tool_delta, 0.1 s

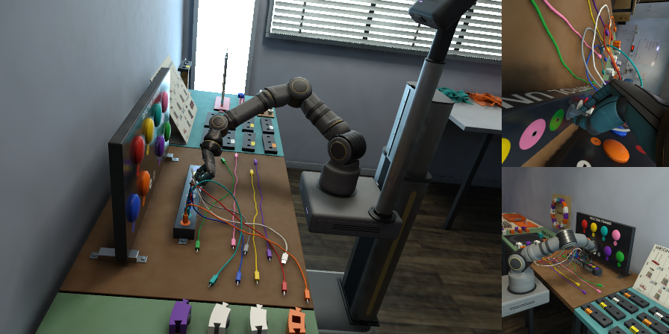R -106 673 1080, -64 69 -33, 52 8 -85, 0, tips 13 31 104, 13 50 105, 6 37 53. Base. Camera 734, 6 48 88, 99 -12 0

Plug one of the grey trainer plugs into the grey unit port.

R496498492501500500502t500498500i500501500m500500501 B500500500
